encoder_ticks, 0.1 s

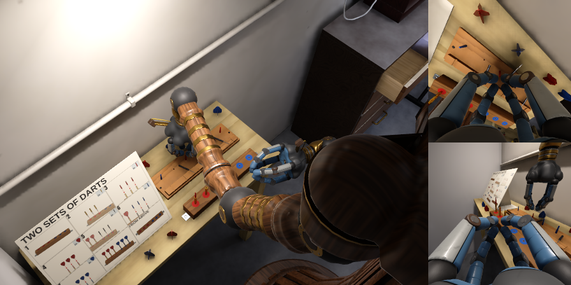R joints -53 -24 36 73 127 -62 5, 442 -77 110, 42 91 -2, 64 -31 -71, 15, tips 0 -17 179, 17 0 179, 0 17 179, -17 0 179. L joints -12 25 -11 64 4 -89 -163, 685 32 87, 0 1 -100, 100 -9 0, 15, tips 0 17 179, 17 -1 179, 0 -17 179, -17 0 179. Torso joints 711. Base. Camera 46 575 1431, 37 -40 -84, -70 -71 3
1449,1779,2453,2883,3496,1345,2103,15,0,-17,179,17,0,179,0,17,179,-17,0,179,1907,2332,1922,2780,2097,1037,195,15,0,17,179,17,-1,179,0,-17,179,-17,0,179,711,0,0,2048

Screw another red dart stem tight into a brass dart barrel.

1448,1779,2454,2883,3496,1344,2103,15,0,-17,179,18,0,179,0,17,179,-17,0,179,1907,2332,1922,2776,2097,1042,195,16,0,17,179,18,0,179,0,-17,179,-17,1,179,711,0,0,2048
